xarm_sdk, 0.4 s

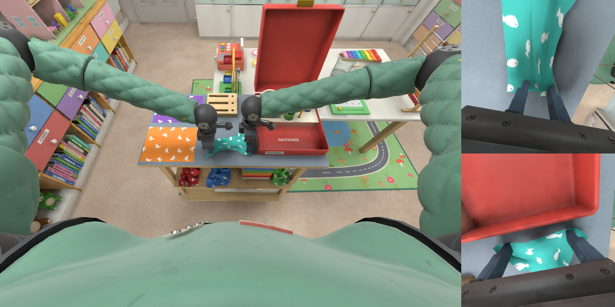R 580 -79 773, 0 0 -100, -100 1 0, 96. L 543 89 773, 0 0 -100, -100 1 0, 32. Base. Head 0 60. Camera 129 0 1456, 49 0 -87, 0 -100 0
right.set_servo_cartesian([579.7, -79.4, 773.0, 180.0, 0.2, -90.3])
right.set_gripper_position(738)
left.set_servo_cartesian([542.6, 88.7, 773.0, -180.0, -0.1, -90.5])
left.set_gripper_position(249)
base.move(0.0, 0.0, 0.0)
head.move(0.0, 60.2)

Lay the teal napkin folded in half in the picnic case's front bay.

right.set_servo_cartesian([579.3, -79.6, 769.0, 179.9, 0.1, -90.5])
right.set_gripper_position(741)
left.set_servo_cartesian([544.4, 91.1, 767.9, -180.0, -0.1, -90.5])
left.set_gripper_position(295)
base.move(-0.1, 0.0, 0.0)
